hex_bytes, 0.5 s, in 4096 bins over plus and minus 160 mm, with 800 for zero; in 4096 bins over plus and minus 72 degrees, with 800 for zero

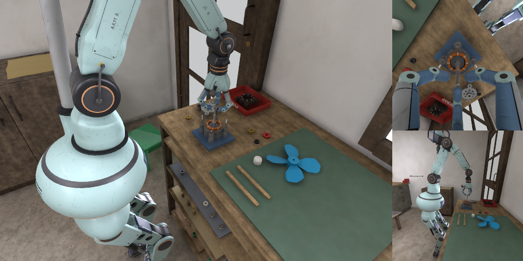R 80 518 768, -1 100 0, -72 -1 69, 30, tips 0 -24 133, 20 11 132, -20 11 132. Base. Camera 666, 1 63 77, 100 -1 0

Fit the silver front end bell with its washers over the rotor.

4DDB5178C800800800BDE800812800800800800800800800800800800
